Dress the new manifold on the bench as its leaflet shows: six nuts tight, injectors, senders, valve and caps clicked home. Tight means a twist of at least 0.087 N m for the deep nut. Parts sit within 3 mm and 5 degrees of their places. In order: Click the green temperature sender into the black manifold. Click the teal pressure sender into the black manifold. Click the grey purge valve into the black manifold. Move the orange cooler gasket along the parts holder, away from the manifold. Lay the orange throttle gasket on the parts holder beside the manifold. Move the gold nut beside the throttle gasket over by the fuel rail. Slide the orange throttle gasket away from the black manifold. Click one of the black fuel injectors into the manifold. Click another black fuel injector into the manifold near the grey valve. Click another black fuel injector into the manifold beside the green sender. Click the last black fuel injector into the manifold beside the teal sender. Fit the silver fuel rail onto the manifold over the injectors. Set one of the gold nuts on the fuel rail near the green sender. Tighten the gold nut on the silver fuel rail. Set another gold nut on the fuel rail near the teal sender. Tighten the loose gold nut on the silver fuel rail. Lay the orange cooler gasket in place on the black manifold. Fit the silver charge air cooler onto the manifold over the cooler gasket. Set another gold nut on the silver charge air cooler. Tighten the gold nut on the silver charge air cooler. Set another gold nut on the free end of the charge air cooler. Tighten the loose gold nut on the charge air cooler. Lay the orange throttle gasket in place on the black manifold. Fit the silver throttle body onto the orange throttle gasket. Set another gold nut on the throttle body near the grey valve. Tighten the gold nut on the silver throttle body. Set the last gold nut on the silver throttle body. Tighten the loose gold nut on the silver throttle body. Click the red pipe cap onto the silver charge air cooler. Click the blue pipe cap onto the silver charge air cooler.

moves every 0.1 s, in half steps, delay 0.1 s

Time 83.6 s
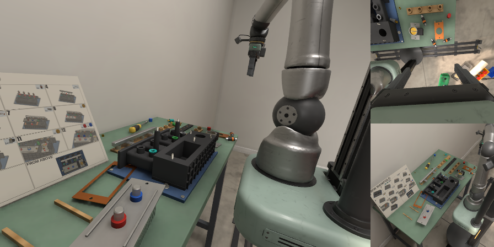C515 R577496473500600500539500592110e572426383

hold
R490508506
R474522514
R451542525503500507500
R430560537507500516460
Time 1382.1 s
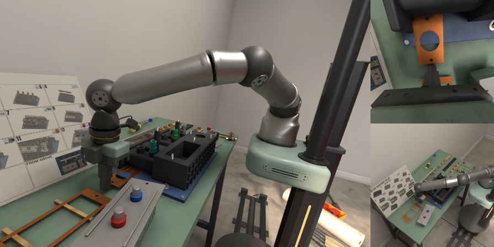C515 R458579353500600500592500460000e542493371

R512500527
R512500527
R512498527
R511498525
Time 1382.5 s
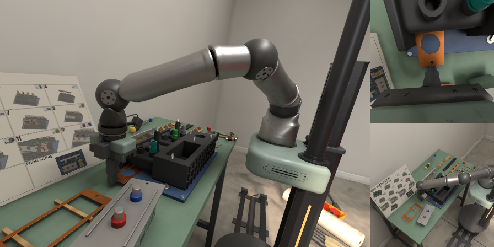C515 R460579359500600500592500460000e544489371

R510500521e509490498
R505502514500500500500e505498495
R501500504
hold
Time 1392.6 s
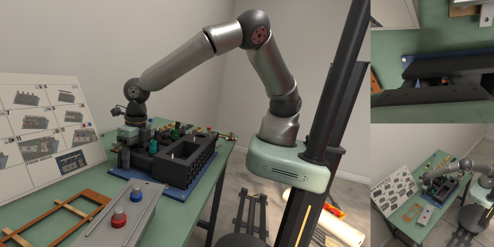C515 R467577386500600500540500592065e542468388

hold
R496500491
R492500482
R493506484
R497510493
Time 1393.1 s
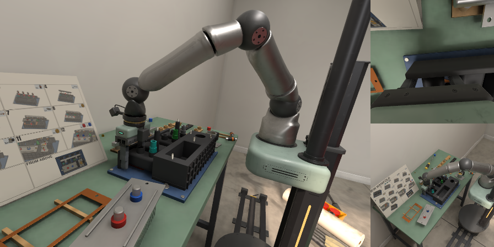C515 R466577384500600500540500592065e542469388

R501506504
R504502509
R505502514
R506502512
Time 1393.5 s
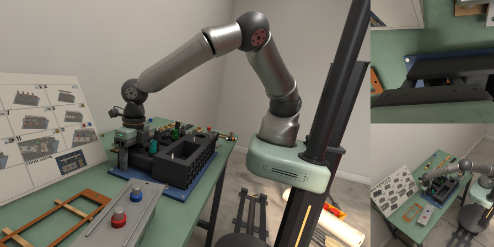C515 R466578384500600500540500592065e541470388

R504498507
R501494502
R496492491
R492496484
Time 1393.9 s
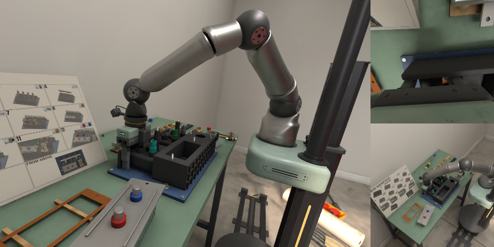C515 R467578385500600500540500592065e542469388

R495506486
R497510495
R501506504
R504502509
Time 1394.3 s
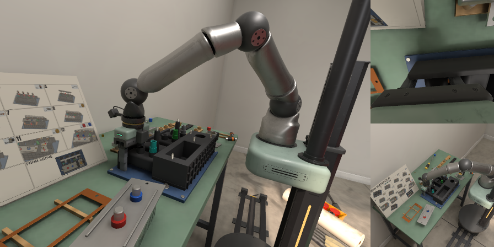C515 R466578383500600500540500592065e541470387

R505502514
R506502512
R503498507
R501494502
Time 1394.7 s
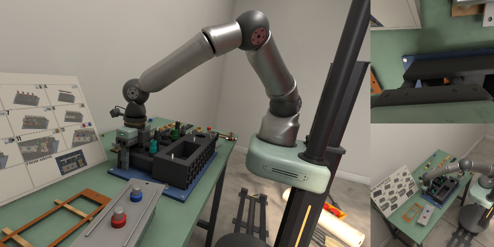C515 R467578385500600500540500592065e541469388

hold
R500496500
hold
hold
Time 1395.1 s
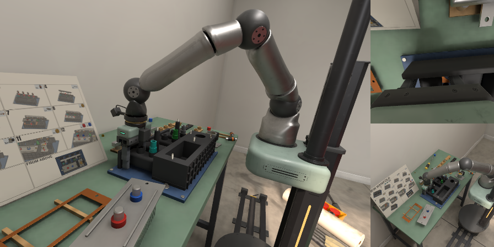C515 R467577385500600500540500592065e542468389

R505478497
R512456494
R515440495e531466497
R515436495500498500500
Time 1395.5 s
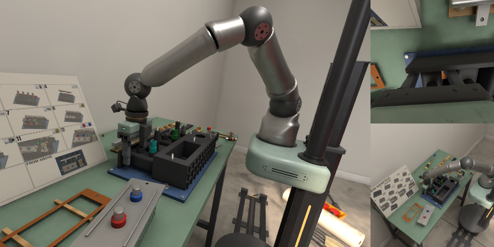C515 R468572385500600500540500592065e544465389

R512442501500486500500
R504450509500470500500
R498456516500446500500
R497456522500424500500
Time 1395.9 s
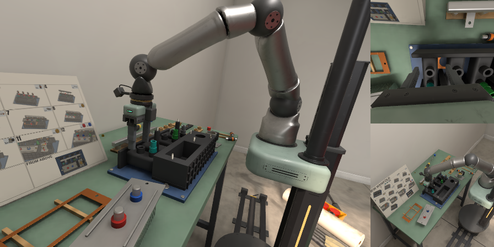C515 R470560385500600500529500596065e550458391

R495458532500414500500
R493464537502414500500
R495482538502422500500e496486534
R499500533500436498500e494494525
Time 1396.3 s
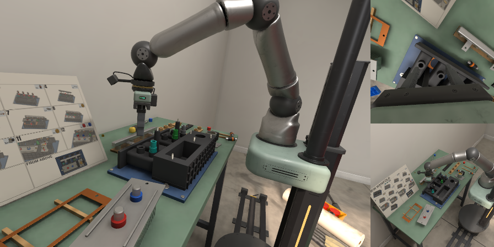C515 R469551392499600500469500595065e550451401

R503520521500462498500
R508528510500484500500
R508520502
hold
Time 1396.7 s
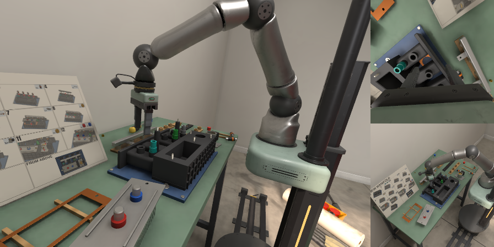C515 R470554397500600500440500580065e548451405

R500502500
hold
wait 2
R502478500
R507456504500498500460
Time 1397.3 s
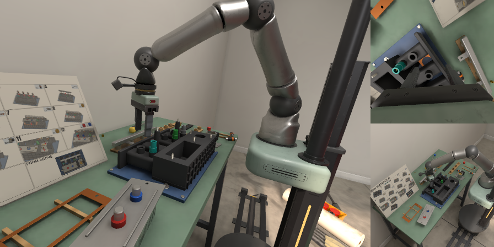C515 R470555397500600500440500580065e548451404

R520442513500486500460
R531448524500474500460
R545478535500462502488
R556516540500452502500
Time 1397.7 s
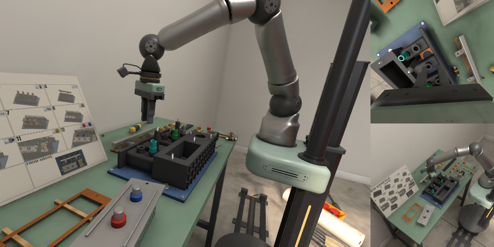C515 R474544399500600500432500573020e555445409

R547548536500452502500
R531566524500458502500
R518564512502474500500
R509548506e484514490
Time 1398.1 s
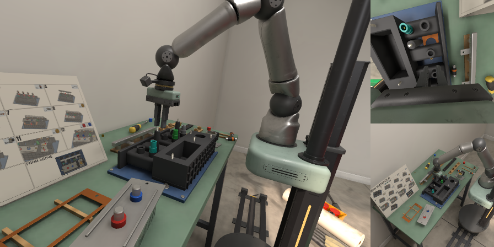C515 R484552407498600499411499546018e558440415

R502524500e490508489
R500508500500500500500e497502495
hold
hold
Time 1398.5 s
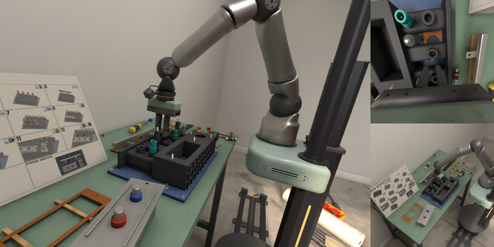C515 R485559407498600500409498542018e555442413

R498512500
R498528500500500498500
R498540500
R498544500499500498500
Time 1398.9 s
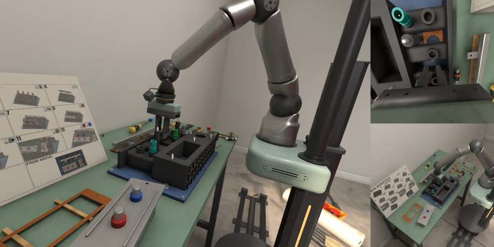C515 R485562407499600500409499542018e554444413

R500540502
R500536502500500498500
R500532498
R500532498
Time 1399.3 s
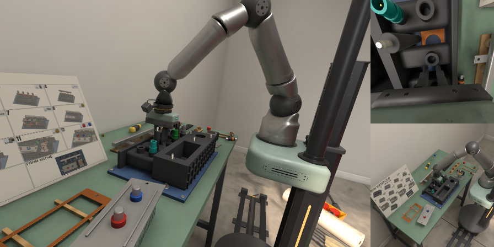C515 R485571408500600500409500542018e548448412

R500528500
R500524502
R500512500
R500504500
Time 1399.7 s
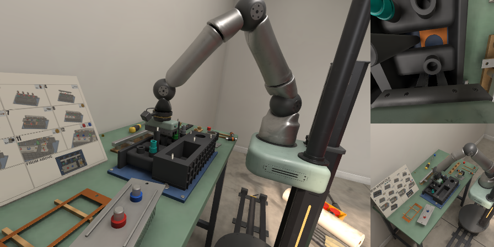C515 R485577407500600500409501542018e545451411

hold
R500500500500500500482
hold
hold
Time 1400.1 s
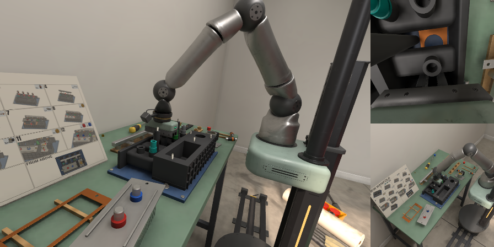C515 R485578407500600500409500542010e545451411

hold
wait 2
R500478500
R500456500
R500440500
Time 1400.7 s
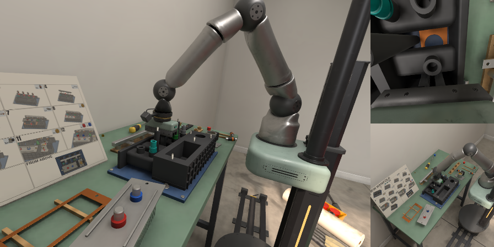C515 R485576407500600500409500542010e546450412

R498434501e534472504
R487428501e532476503
R474430498500496500500e519484507
R447450500500482500500e490506508
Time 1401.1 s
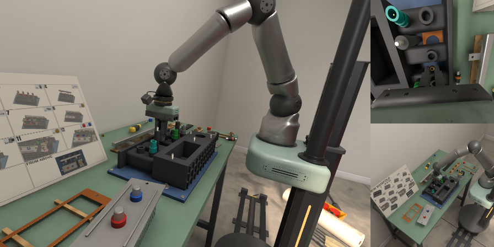C515 R484561407500600500409500542010e553445413

R424476499500466500500
R408516499500452500500
R404548498500444500500
R418570497500448500500
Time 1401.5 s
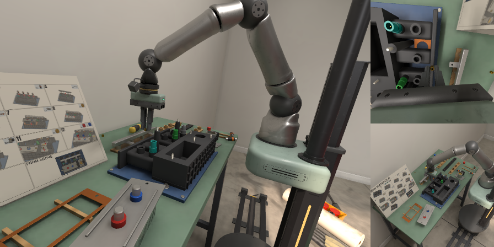C515 R468556407501600500402501520010e545450415

R441580498500456502500
R465570500499474504500
R484554500500492502500
R496528499
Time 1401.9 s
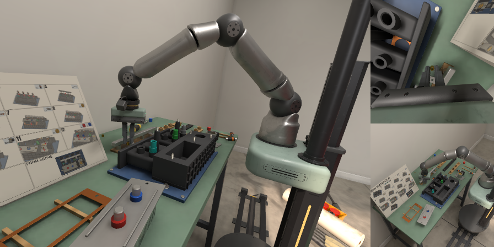C515 R455571407501600500401501489010e531465416

R500510500
hold
hold
R500510498
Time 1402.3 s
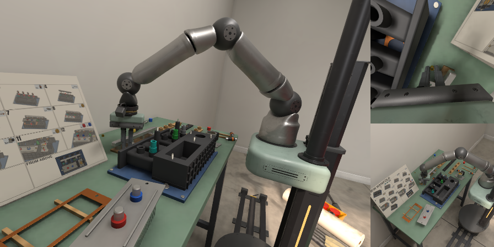C515 R454575407500600500401500488010e529467416

R500522498
R500526498
R502522500e494512492
R502512500
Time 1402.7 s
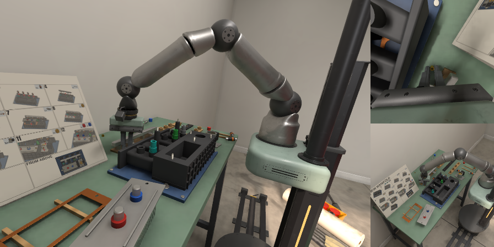C515 R454579407500600500401500488010e528469416

hold
hold
R500500500500498500510
R500500500500498500507
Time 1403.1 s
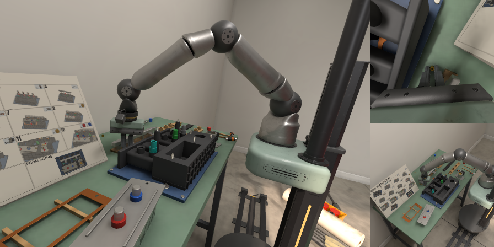C515 R454580407500600500401500488010e528469415

hold
hold
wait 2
R500474498
R501450494500504500500
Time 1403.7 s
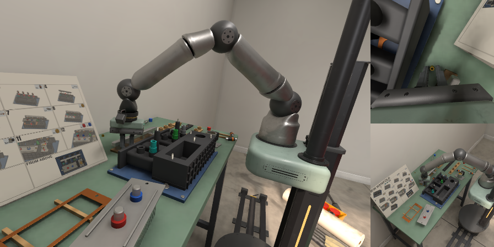C515 R455580407500600500401500488017e528469415

R507444487500516500500
R510452484500532500500
R510460482500556500500
R511466480500578500500
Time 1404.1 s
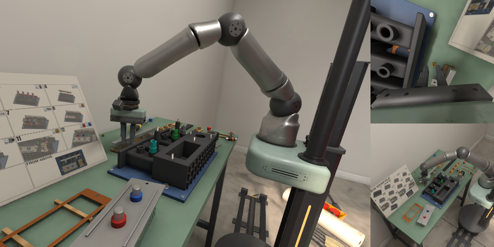C515 R456568404500600500400500506017e533464414

R511470478500590498500e522490460
R512470476500592498500e524492458
R512472474500592500500e525492463
R514474475500592500540e525492465
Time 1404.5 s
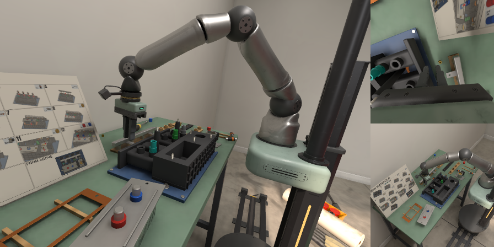C515 R459561399500600500426500567017e538461406

R515476473500592500540e525494463
R515478471500592500534
R517482469500592500500
R518486467500590500500
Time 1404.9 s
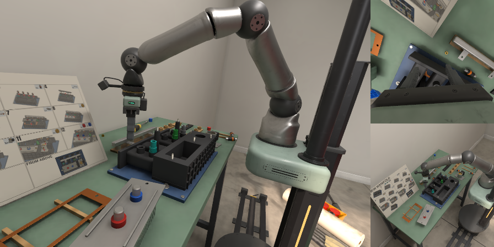C515 R462556393500600500486500599066e543459398

R518492467500576500500
R516502469500558500500
R512518476500534500500
R508530483
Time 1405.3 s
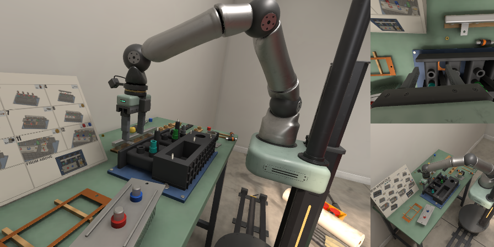C515 R465555386499600500537500593066e548459392

R503522495500502498500
R502508499
hold
hold
R500514500e498508491
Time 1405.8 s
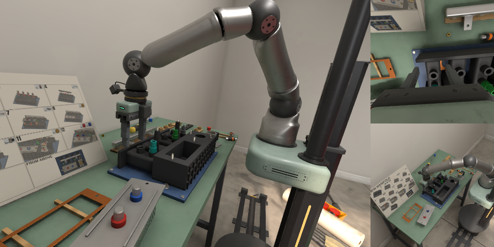C515 R466559384500600500540500592066e547461390

R500530500
R500542500
R498544501500500502500
R500546500
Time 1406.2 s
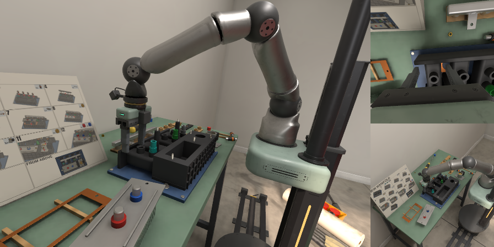C515 R466565384500600500539500592066e546464388

R500544498
R500538500
R500532502
R500518500
